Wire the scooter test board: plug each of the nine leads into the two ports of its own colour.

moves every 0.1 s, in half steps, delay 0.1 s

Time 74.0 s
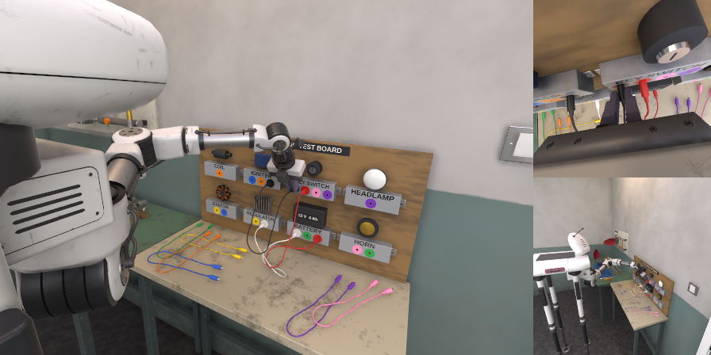C517 R527581463528582550587500451011e422537411

R499500497500500500514
hold
hold
hold
R498498499
R494486490e494484494
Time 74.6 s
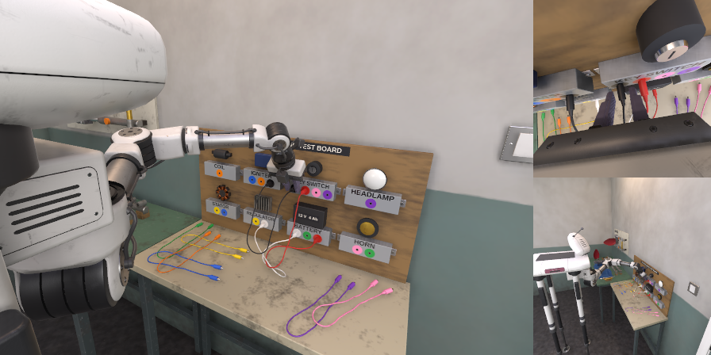C517 R527581463528582550587500451025e422537411

R487470474e485474489
R477462452e472472484
R470470432e463474480
R466490420501502503500e457480479
R469510415501504503500e457490482
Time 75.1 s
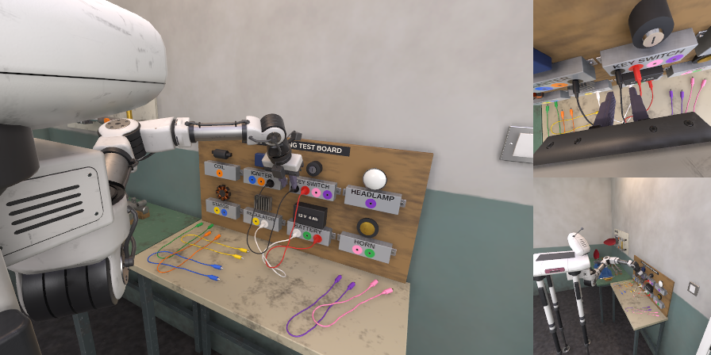C517 R521574451528582550587500451025e414530406

R485524422500506500500e471500490
R503532435e491504499
R522542446500504500500e516508509
R538550455499504502500e534512517
R554556460500506500500e554516522
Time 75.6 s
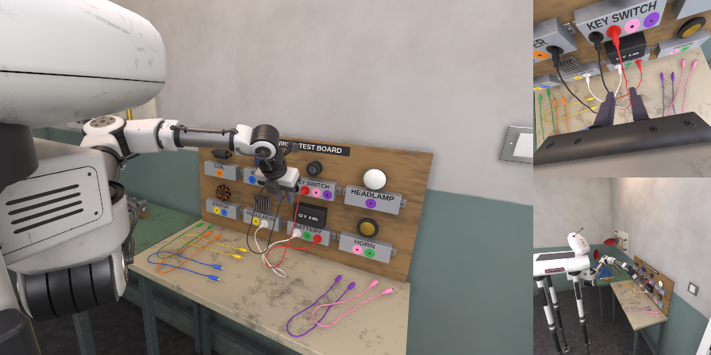C517 R521582432530582550585501448025e414531407

R567562465500506500500e568522526
R573564466500506500500e575528526
R573564466500506500500e577530522
R572566468498506499500e577538519
R570568471501506498500e574540516
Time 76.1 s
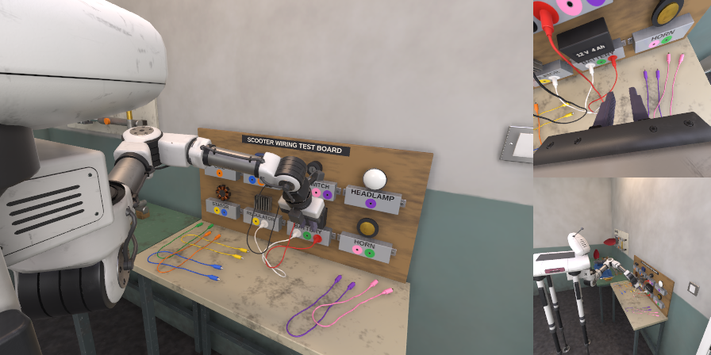C517 R539599422532582548582501443025e434539413

R565570480501506498500e570544511
R558572492500506500500e560546508
R550576506500506500500e548546505
R542580515501506498500e537550503
R534580525e527548502
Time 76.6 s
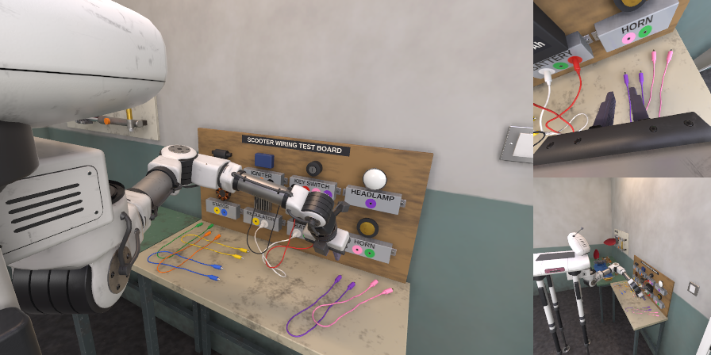C517 R555620419535582546579501439025e450552415

R526576531e521546500
R517558526e513540501
R510536518e507522500
R506520510
hold
